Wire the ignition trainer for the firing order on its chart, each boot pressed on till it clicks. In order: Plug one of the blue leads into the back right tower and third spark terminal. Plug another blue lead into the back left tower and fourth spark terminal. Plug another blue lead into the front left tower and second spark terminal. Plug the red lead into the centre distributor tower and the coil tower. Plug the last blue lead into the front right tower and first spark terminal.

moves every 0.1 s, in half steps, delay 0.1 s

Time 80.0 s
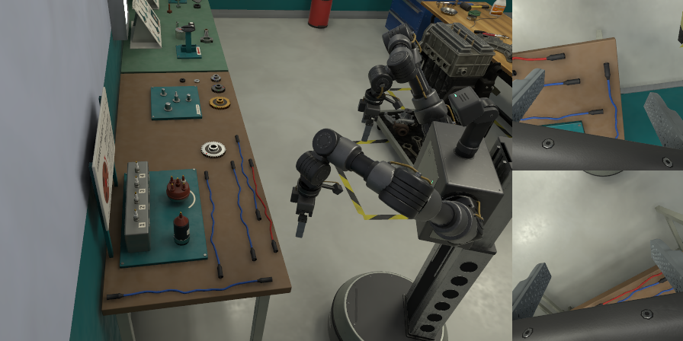C541 R622726578500600500481500402110e649660635 L557743476500600500481500402110e608673440

hold
R500498500 L500496500
R500490500e500490500 L500490500e500490500
R500480500e500478500 L500480500e501480498
R502470501e499468502 L502470501e499468497
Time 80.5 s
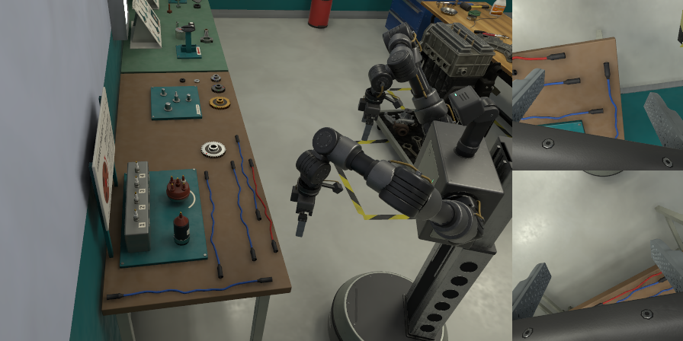C541 R622724578500600500481500402110e649659634 L557741476500600500481500402110e608672441

R502462501e499462502 L502462501e500462500
R500452500e503456499 L500452500e501456503
R500448500e504454495 L500448500e503454503
R500450500e503454497 L500450500e503454503
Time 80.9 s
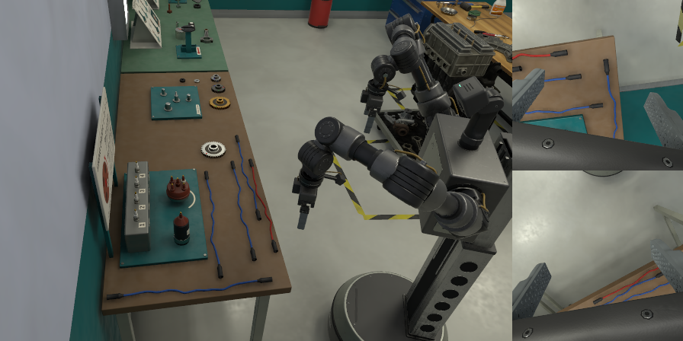C541 R622715578500600500481500402110e650651634 L557732476500600500481500402110e608664441

R500456500e500458500 L500456500e500458500
R500458500e500458500 L500458500e500458500
R500458500e500458500 L500458500e500458500
R500456500e500458500 L500456500e500458500
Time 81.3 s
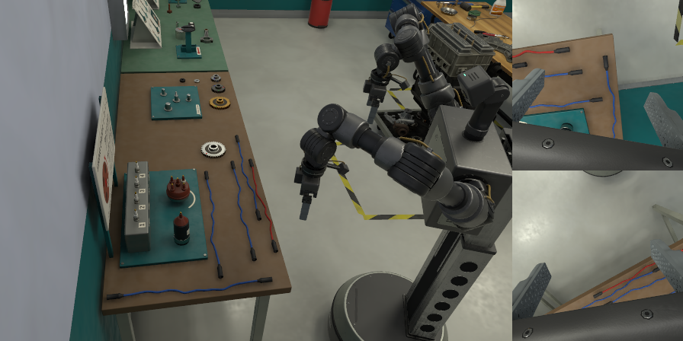C541 R622705578500600500481500402110e650642634 L557722476500600500481500402110e608654441

R502460501e500458500 L502458501e500460500
R502462501e499460502 L502462501e501460498
R500460500e500460500 L500460500e500458500
R500458500e500460500 L498460499e500460500
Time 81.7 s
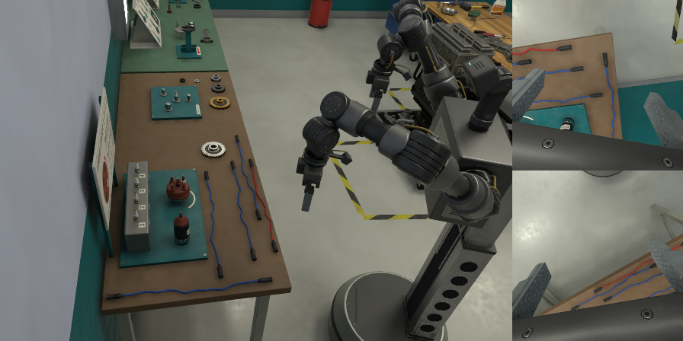C541 R622697578500600500481500402110e650633634 L557714476500600500481500402110e608645441

R500458500e501458498 L500458500e500460500
R500460500e500460500 L502460501e500460500
R500458500e500458500 L500458500e500458500
R500460500e500458500 L500458500e500458500
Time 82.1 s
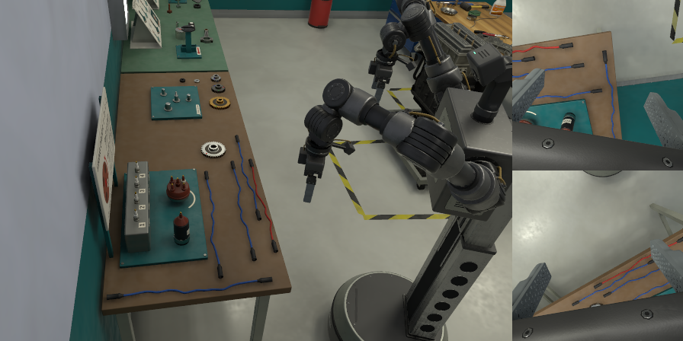C541 R622688578500600500481500402110e650624634 L557705476500600500481500402110e608637441

R500460500e499460502 L500460500e500460500
R500462500e497462501 L500462500e498460499
R500458500e500458500 L500458500e500458500
R500456500e500456500 L500456500e500456500
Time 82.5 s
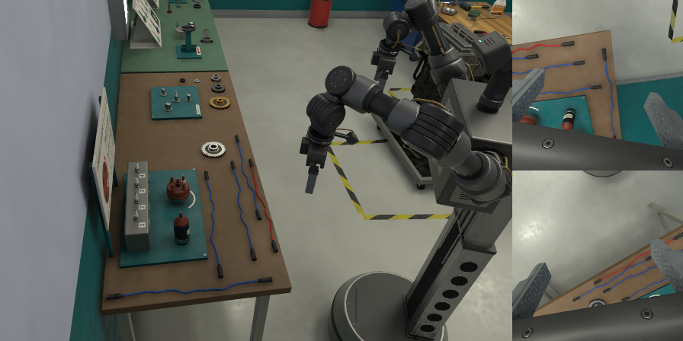C541 R622679578500600500481500402110e650615634 L557696476500600500481500402110e608628441

R502456501e500456500 L502456501e500458500
R502460501e499460502 L502460501e499460497
R500466500e497462503 L500466500e497462497
R500476500e494470504 L500476500e498470495
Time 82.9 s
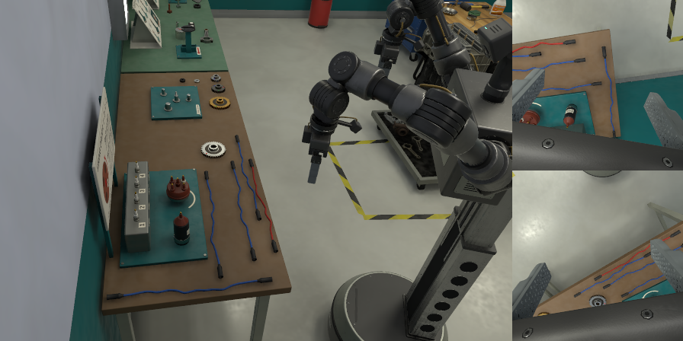C541 R622670578500600500481500402110e650606634 L557687476500600500481500402110e608619441

R500486500e495482502 L500486500e499482497
hold
hold
hold
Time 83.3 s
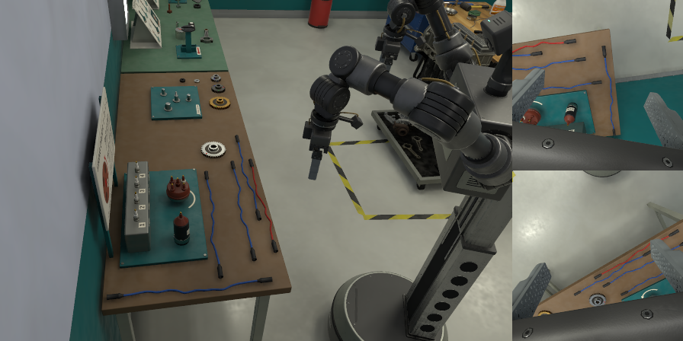C541 R622668578500600500481500402110e649602635 L557685476500600500481500402110e607614440

hold
B501500500
B506500499
B513500498
B520500497
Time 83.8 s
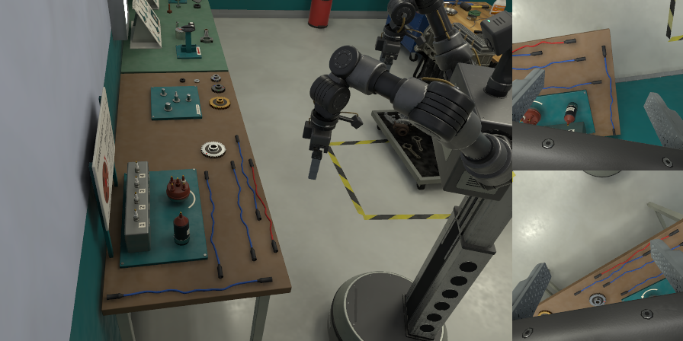C541 R622667578500600500481500402110e648602635 L557684477500600500481500402110e606614441

B527500496
B535500494
B541500493
B547500493
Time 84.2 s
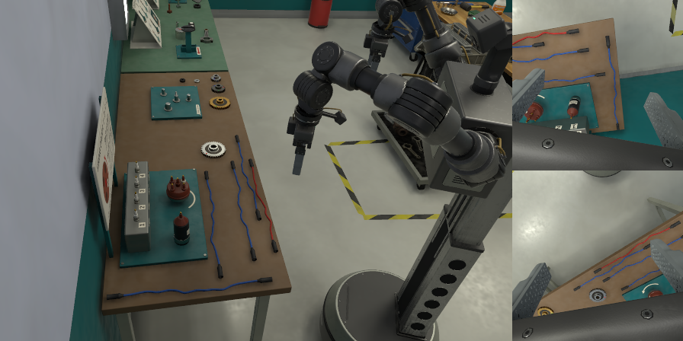C541 R610667581500600500480500402110e638602638 L545684481500600500480500402110e594614444

B553500492
B558499491
B561499490
B564499491
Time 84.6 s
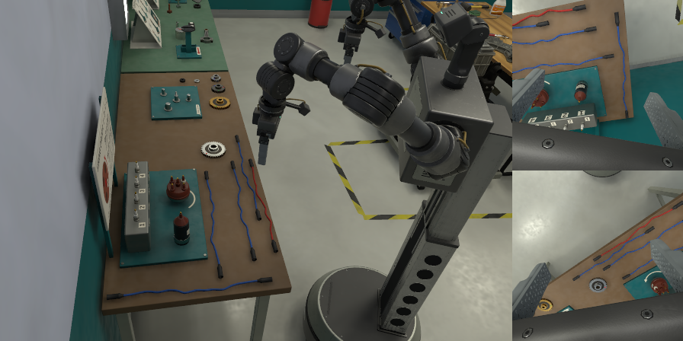C541 R590667588500600500478500403110e618602644 L521684489500600500478500403110e569614451

B567499491
B569499491
B569499491
B570499490
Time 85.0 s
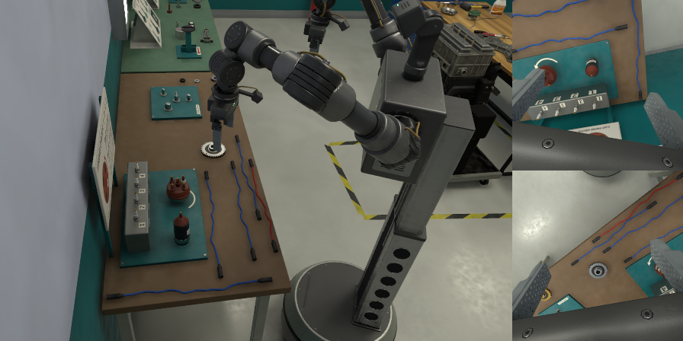C541 R562667598500600500475500403110e593602652 L491685501500600500475500403110e538614462

B568499490
B567499491
B564500491
B562500492
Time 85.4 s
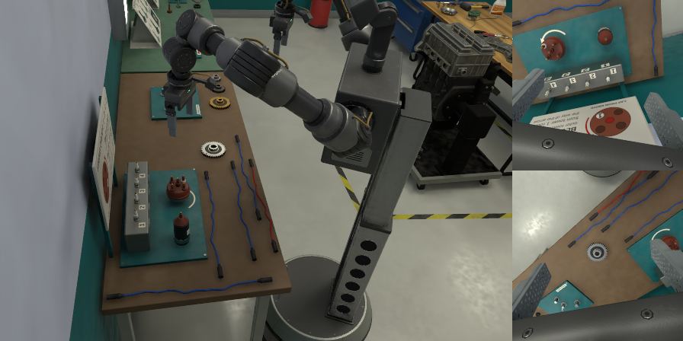C541 R534668609500600500472500404110e567602662 L460685514500600500472500404110e506614473

B558500491
B553499491
B547500492
B541500495
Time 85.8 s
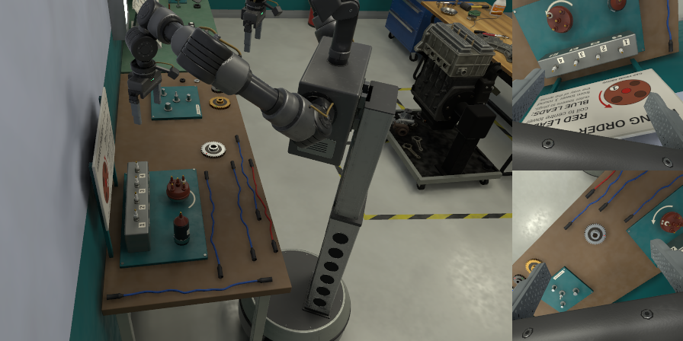C541 R511668618500600500469500405110e546602671 L434685526500600500469500405110e479614484

B535500495
B528500494
B521500496
B513500498
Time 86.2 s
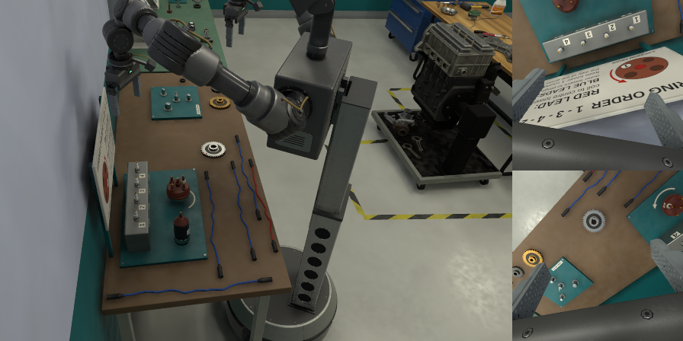C541 R496668625500600500468500405110e532602677 L418685534500600500468500405110e463614491

B506500499
B501500502
B500500508
B500500515
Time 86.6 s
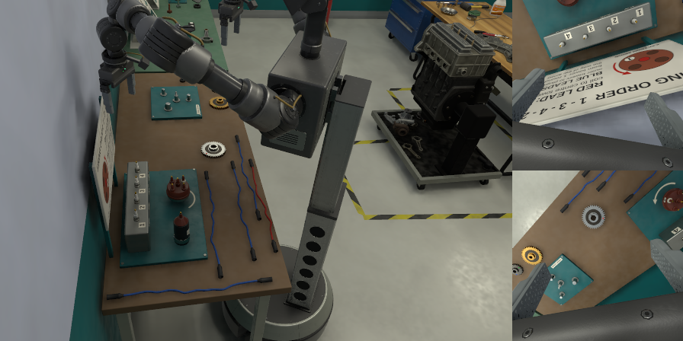C541 R493668626500600500467500405110e529602678 L415685535500600500467500405110e460614492

B500500522
L495502496 B499500528
B500500534
R502500496 B500500540
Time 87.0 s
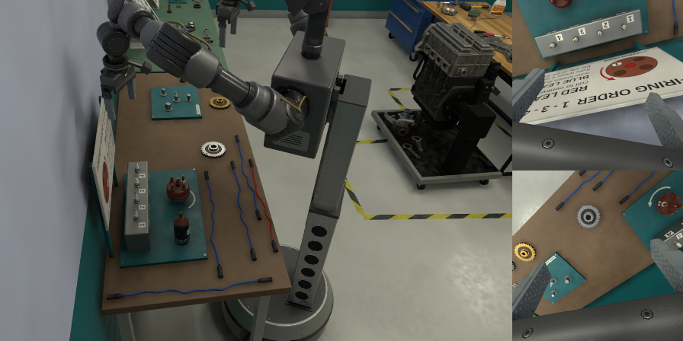C541 R490668621500600500473500404110e522602675 L417685525500600500473500404110e465614485

B500500546
B500500552
L501500498 B500500557
B500500561
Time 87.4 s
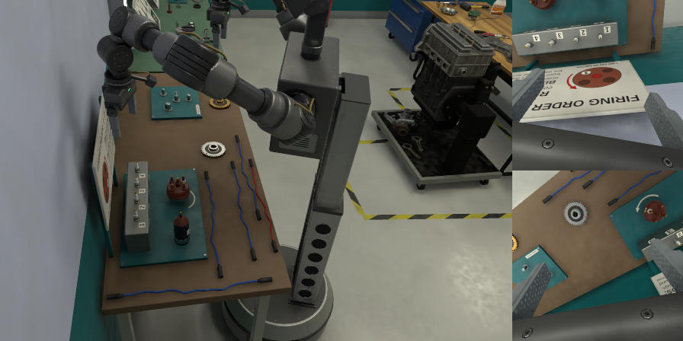C541 R484668610500600500487500401110e507602667 L425684504500600500487500401110e477614471

R499498497 L501500498 B500500565
B500500569
B500500574
B500500576
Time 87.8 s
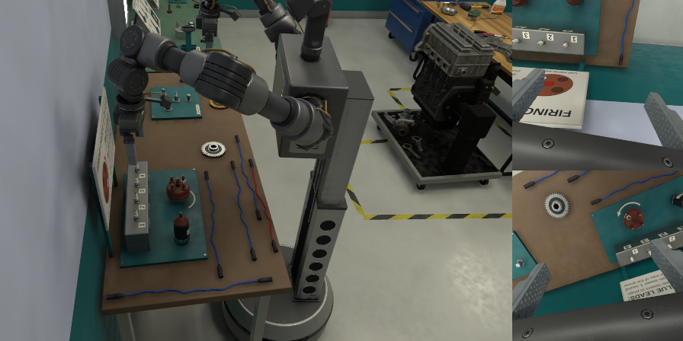C541 R476667591500600500507500400110e489602653 L440685476500600500507500400110e498614454

L503500499 B500500578
L503500499 B500500581
B500500582
B500500583
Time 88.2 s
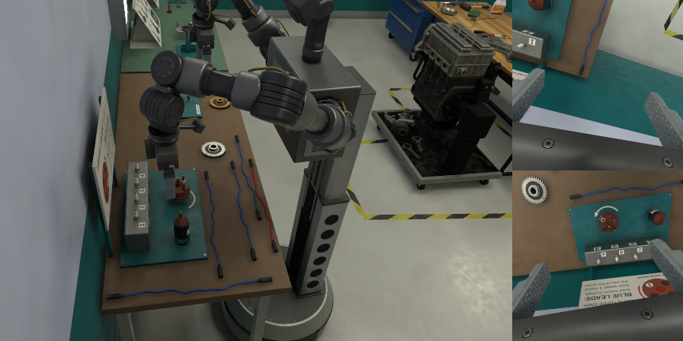C541 R473667568500600500531500405110e470602631 L466685448500600500531500405110e527614440

R502500501 B500500583
B500500582
B500500582
B500500582
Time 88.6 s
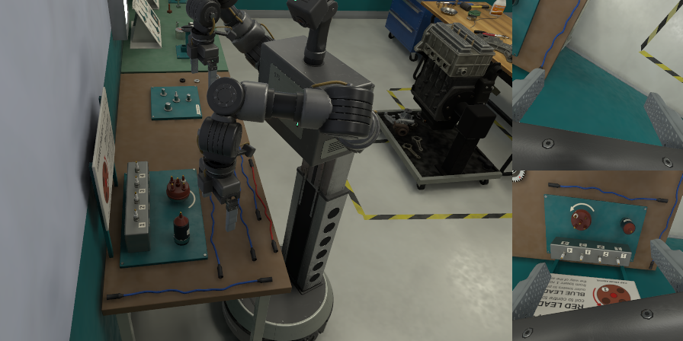C541 R476667543500600500554500416110e458602603 L500685425500600500554500416110e561614433

B500500580
B500500577
B500500575
B500500571
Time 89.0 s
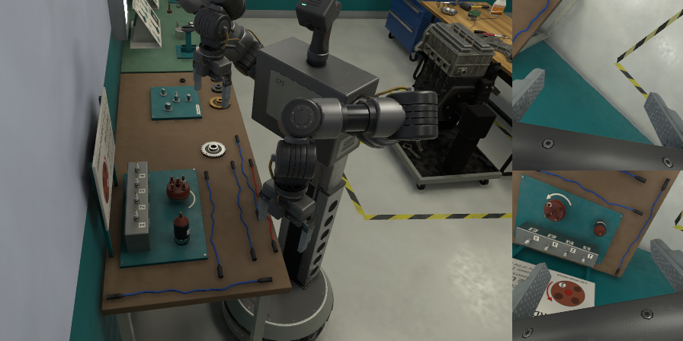C541 R485667521500600500573500432110e452602574 L537685412500600500573500432110e594614435

B500500568
B500500564
B500500558
L497500501 B500500554
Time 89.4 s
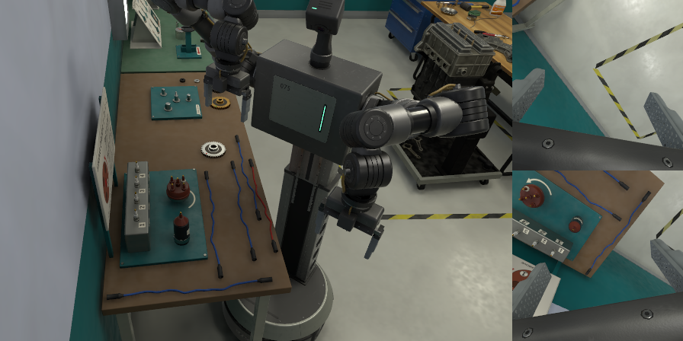C541 R497667504500600500586500448110e453602549 L570685408500600500586500448110e621614443

B500500549
L497498501 B500500543
B500500536
R497500503 B500500530
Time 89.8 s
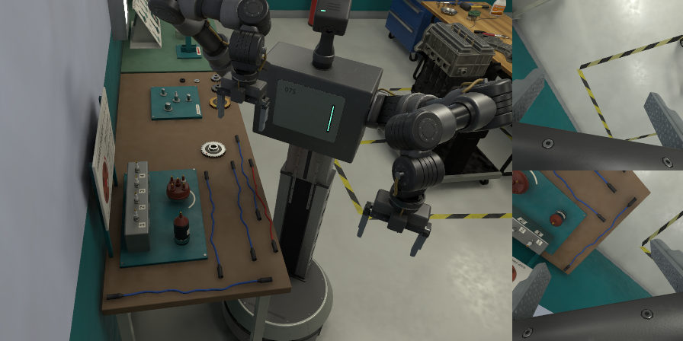C541 R507667494500600500592500462110e457602532 L594685410500600500592500462110e639614452

L497500501 B500500525
B500500518
L496500500 B500500511
hold
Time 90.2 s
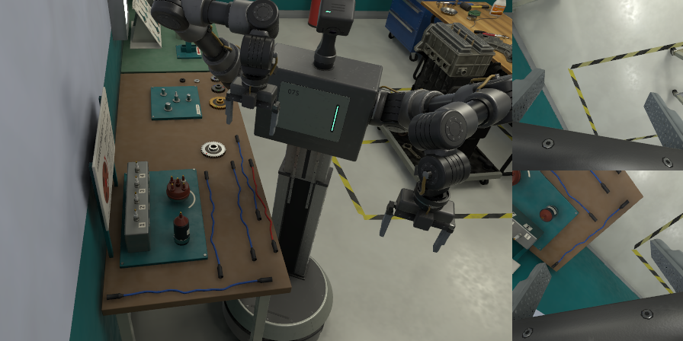C541 R513667489500600500595500469110e460602523 L606685413500600500595500469110e648614458

hold
hold
R498500499500500500460 L494512498499512497460e491496501 B500500500
R499502497500500500460e501494507 L490526492500526496460e478492502
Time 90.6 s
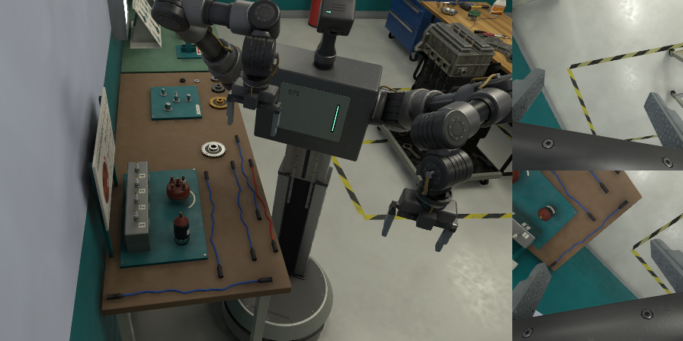C541 R513667489500600500595500470110e460602522 L607685413500600500595500470110e648614459

R496506494500500500460e503492510 L484540487500540494460e467494495
R492510488500500500460e501494509 L476552484499552493460e464506488
R482520480500502500460e499492513 L469568481499566491460e460518477
R473530472500504500460e503486519 L464580481500574489464e453526472
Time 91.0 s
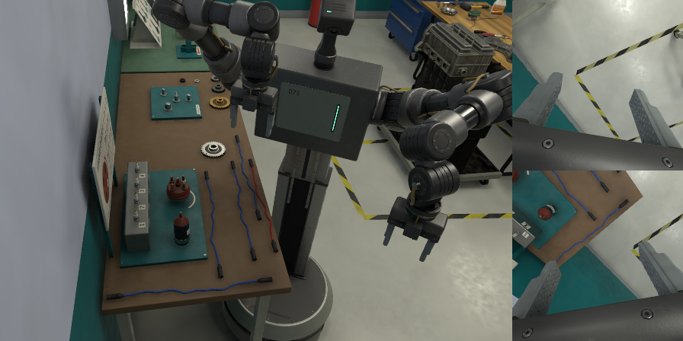C541 R512669487500600500595500470079e461601524 L603693410504600499583496445067e642614457

R464542462497512501467e505488515 L461586484500580489500e456542465
R455548456497520503500e497504497 L461586489502582490500e460550465
R450556452496526505500e486524477 L461586495504582491500e463556463
R444564447496530505500e480536464 L458588498506580491500e462560465
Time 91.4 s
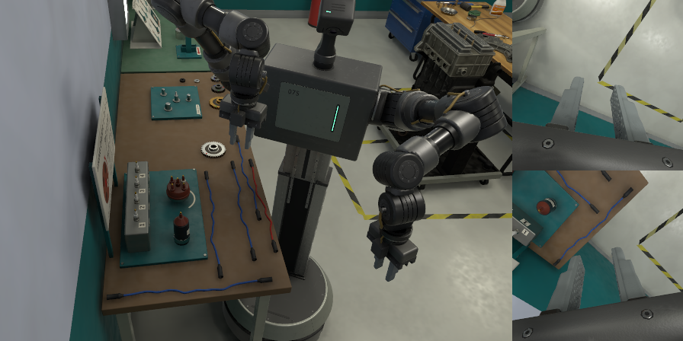C541 R505677480499600500592501462032e461600525 L596711407511599496538492408031e632622450

R435572441496532505500e478542459 L458592502507582492500e463560470
R430578439496536505500e479548457 L456590508507582492500e464560472
R425584439495538507500 L455590514507582492500e467568474
R423588439494538509500 L456590519509582495500e464568477
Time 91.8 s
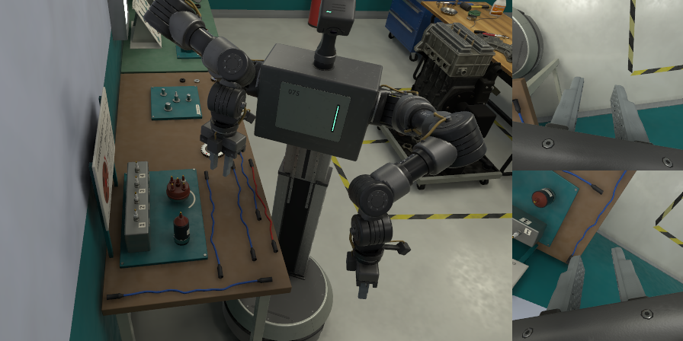C541 R492692468495600498581503441032e457608517 L587730408514599493478497402031e624635443

R422592438494538509500 L458588524509580495500e469566481
R421592440494538509500 L458584528508576497500e467558486
R419594444496538509500 L459584533508576497500e463552491
R420596446496536509500 L457582537510576497500e464562492
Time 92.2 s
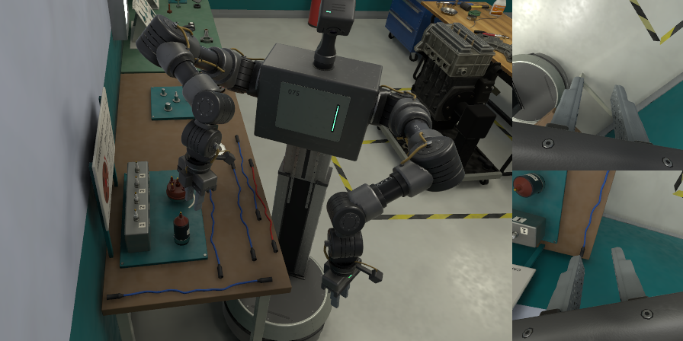C541 R475711454489599498561505421032e453621507 L577749412513599492427504431031e616649439

R420598448494532509500e490584455 L457578541510574497500e465560495
R420598448494530510500 L459576544510572497500
R420598452495530511500 L456574549509572499500e462552502
R422600458496526509500 L457572554509572499500e466562504
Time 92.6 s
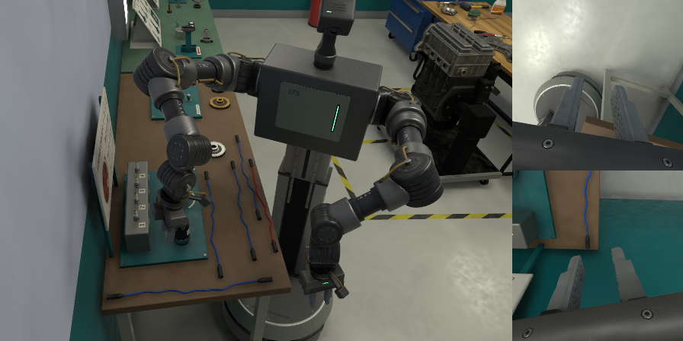C541 R458732443482598499539506408032e452638497 L568767421511599492402510481031e608661438

R423602462496522509500 L457570558509574499500
R421604466495520511500 L456568562509574499500
R421606470495516511500 L453566569509576499500
R423610477493512512500 L450562575510578502500e466570514
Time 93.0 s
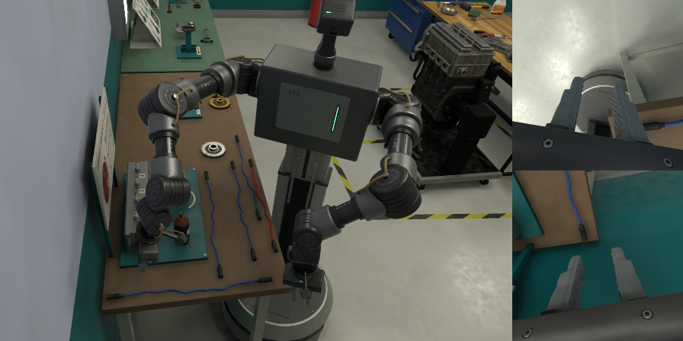C541 R441754435476597501522507403032e455658489 L558782433508599494407510535031e599673440

R425612489493508512500 L448556580511578500500e474582517
R429612499493504512500 L447550582510576497500e452564528
R435612517493500512500 L442540584509576495500e428546540
R441610534493498512500 L438528583510570491500e422546548
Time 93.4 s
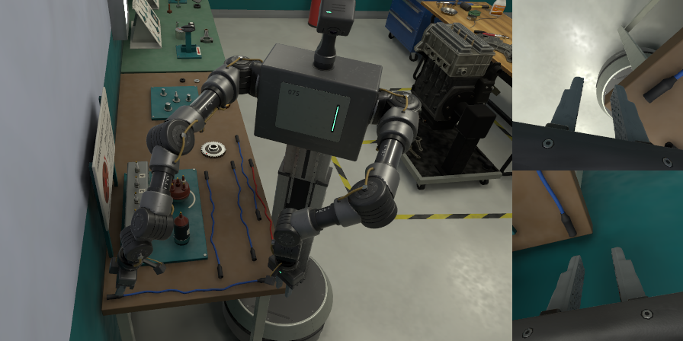C541 R424778432468595499515505401032e460682486 L547795450507600497442506581031e589687445

R456592551492496510500 L447516573512552486500e427544552
R475566557493496506500 L462508556512532481500
R492542551494496504500 L480508539509516482500
R501524539e458502528 L491510527505506487500
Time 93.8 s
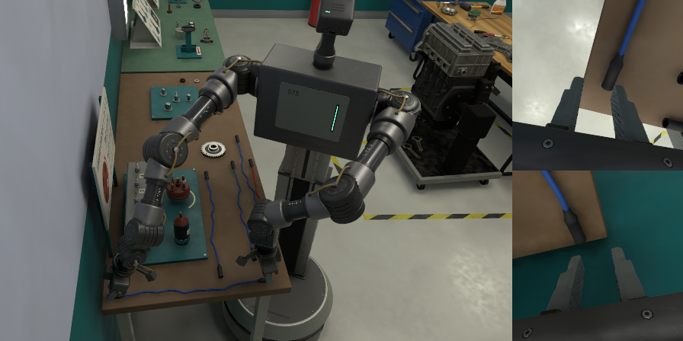C541 R414797441461592494517501401032e453693491 L536799465516599502479502598031e574695456

R503508520e476500516 L499506513
Re491502507 L501502503501500498500
L501500498
hold
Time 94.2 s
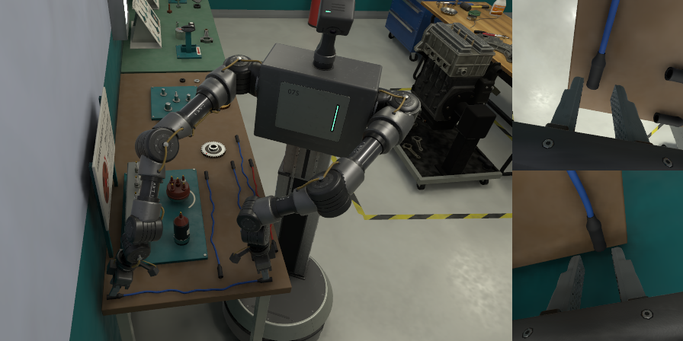C541 R414800446460592492518500402032e448693495 L535801469522597504481500598031e568697461

R500502500 L500500500
R502510501 L500508500
R502518501 L503518499
R503528499 L503530497
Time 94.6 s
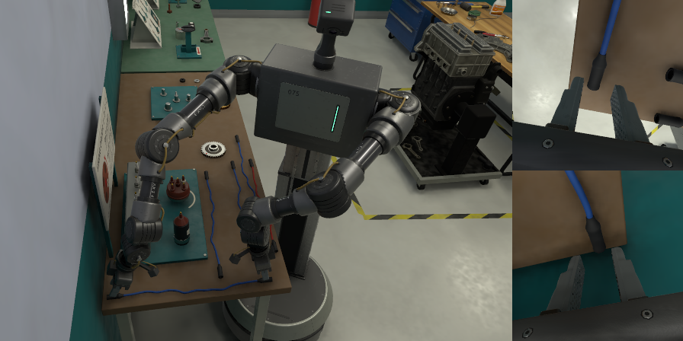C541 R415801446461592493518500402032e448694495 L535801468522597504481500598031e568697461

R503536499 L502536496
R503534499 L501532498
R502526501 L502526501e502526512
R502516501 L499516502e503522508
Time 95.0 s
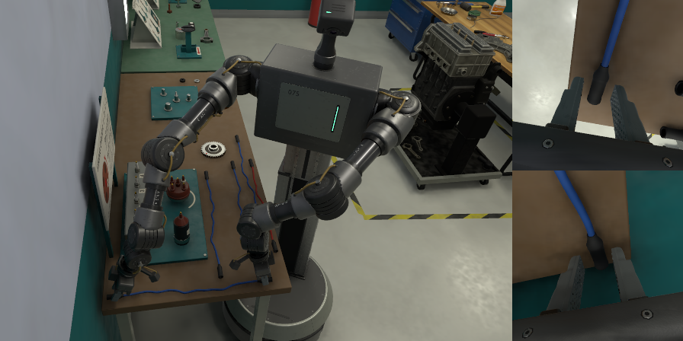C541 R415808446461592493518500402032e452701495 L535808468522597504481500598031e567702463

R502508501 L500510500e505516504
R500504500 L500504500
L502502501
hold
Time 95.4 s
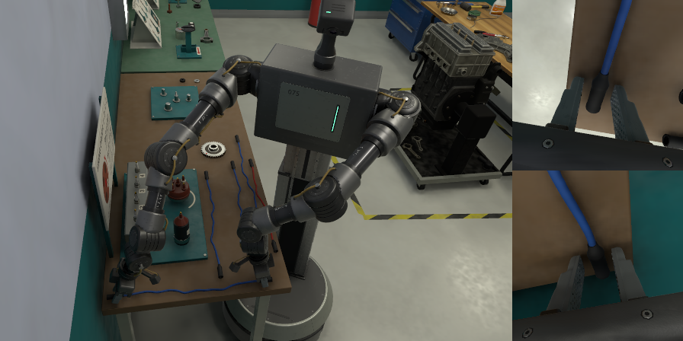C541 R415810446461592493518500402032e453703495 L535810468522597504481500598031e568706464

hold
R502500501500500500469 L500500500500502500469
hold
L500500500500500500500
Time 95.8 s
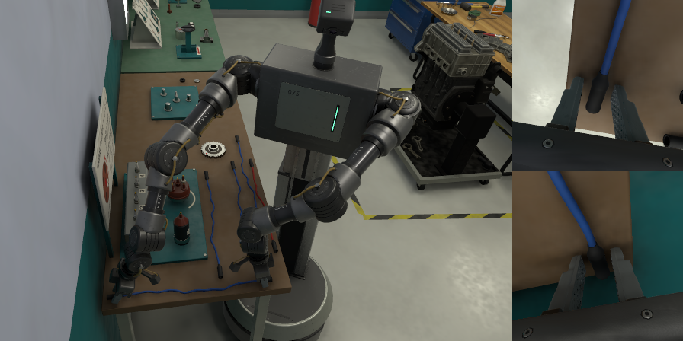C541 R415810446461592493518500402022e453704495 L535811468522597504482500598024e568706465

hold
hold
hold
R502480501 L500482500
R506460500499500497500 L501462498499502502500
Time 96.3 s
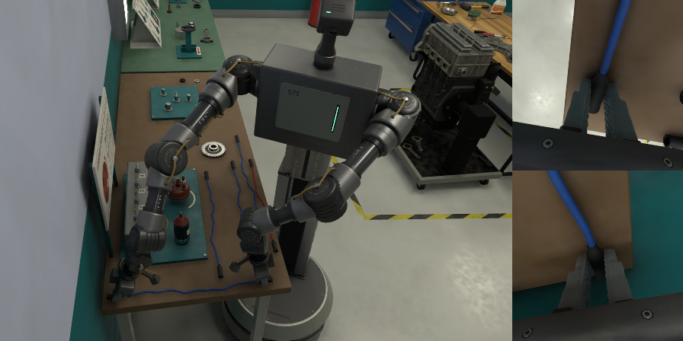C541 R415810446461592493518500402016e453704495 L535810468522597504482500598016e568706465

R519440497494506489500 L505444489497504512500
R536426495491510479500 L509430484496508520500
R559414492488516467500 L515420474496512531500
R582410490483520456500 L522418466495516539500
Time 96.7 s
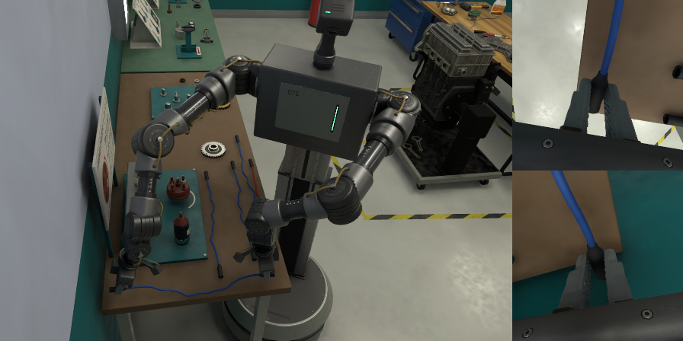C541 R421797445470595490513493401016e445690497 L536797466512599500487501599016e575697455

R594416491482522454500 L526426463495514543500
R601422489483524452500 L528434464496512546500
R604428488483524452500 L528442464498506547500
R607430487483526452500 L530448464499502545500
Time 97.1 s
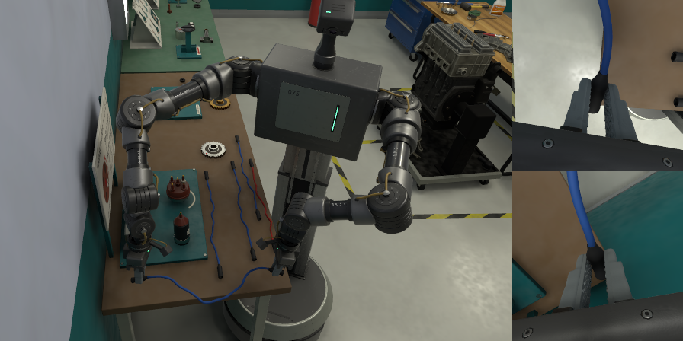C541 R441779443499598479491479403016e432677506 L542782458480598497496502600016e602686440

R609434486485530453500 L533452466497496544500
R609434486485532453500 L534456469498492542500
R609436486485532453500 L537462472498488542500
R609440486485534453500 L539464473496484542500
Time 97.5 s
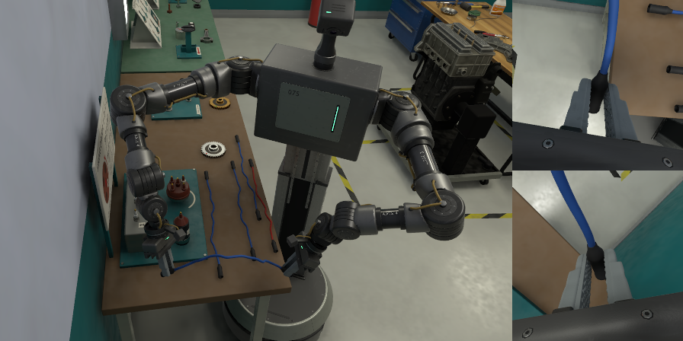C541 R464765440525590465462476410016e425675515 L549772450450587494491502600016e635687437

R609442486484536455500 L543468474495482539500
R607444485484536455500 L542470476495482535500
R608448483483538456500e500532506 L544476481494484530500
R604454482482538458500 L546480488495486524500
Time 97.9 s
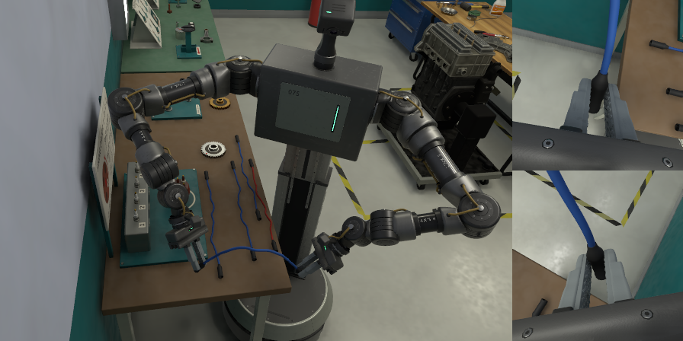C541 R487753437541574447434484427016e422681521 L558764445431570483478502597016e663694445

R591464483484534465500 L541486495497492514500
R575476485488526471500 L533492503
R555488486489520478500 L523496507
R539498490493514486500 L514498508
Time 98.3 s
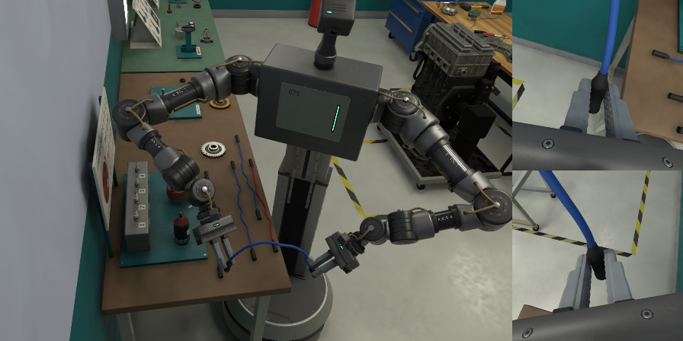C541 R505746434542558430416496445016e425689519 L566761444426563478473502596016e677696454

R521500496 L507500503
R507500499499502497500
hold
L499500502
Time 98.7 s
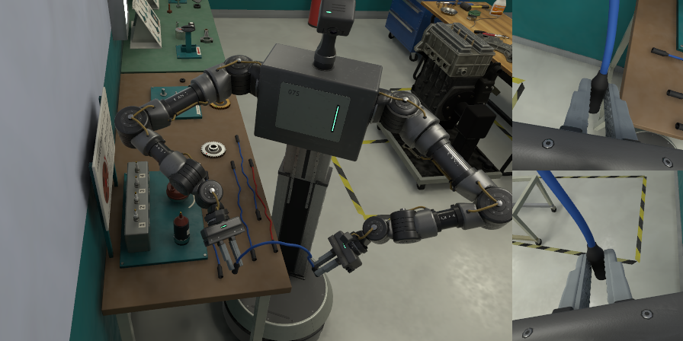C541 R509746433542554427413499450016e427694517 L568761445426563478473502596016e679696455

B500500499
B500500491
B500500477
R497498503 B500500460
B500500447
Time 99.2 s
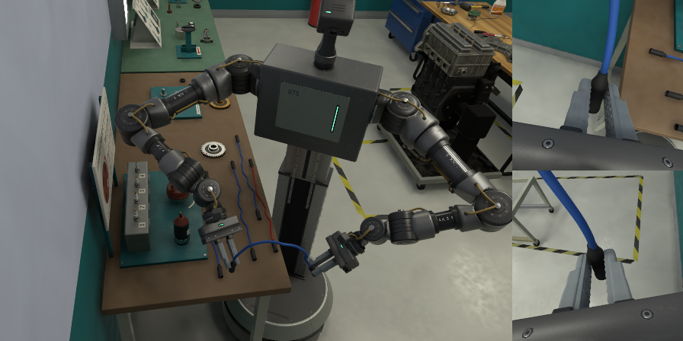C541 R505746434539554426412499453016e426694521 L564761445425563480476502597016e676696452

R492500503 L493500501e495496496 B500500438
Le495494496 B500500434
B500500434
B500500439
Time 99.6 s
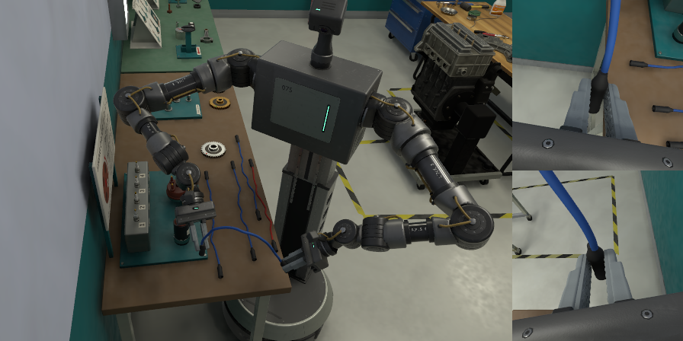C541 R481746449525554420405499469016e419694549 L541761448423563494494502600016e653695434

B500500447
B500500461
R503500499 B500500476
R503500497 L503498499 B499500490
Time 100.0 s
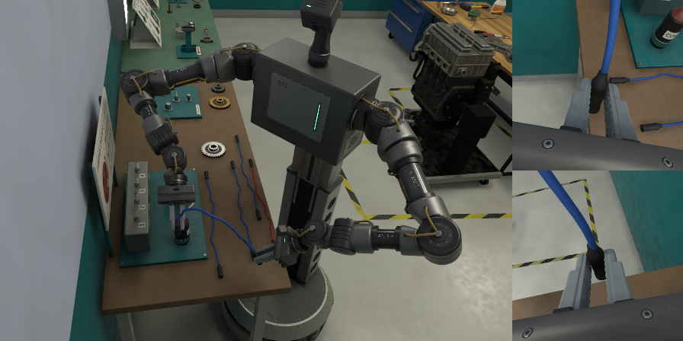C541 R464746465512554417401499485016e419694574 L522762455423564507510502599016e630695422

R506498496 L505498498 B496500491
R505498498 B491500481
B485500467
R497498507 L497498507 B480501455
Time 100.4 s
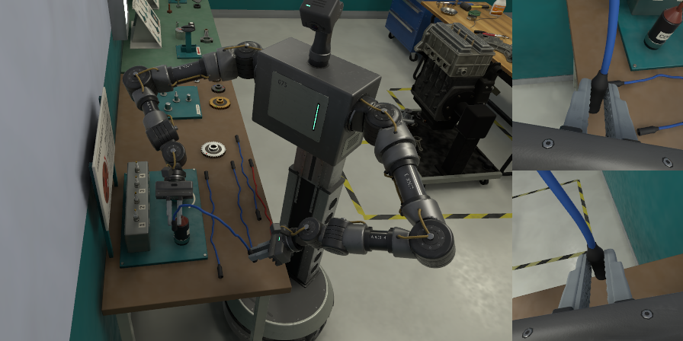C541 R461746470508555417401499489016e420694581 L519762457423563510514501599016e625695421

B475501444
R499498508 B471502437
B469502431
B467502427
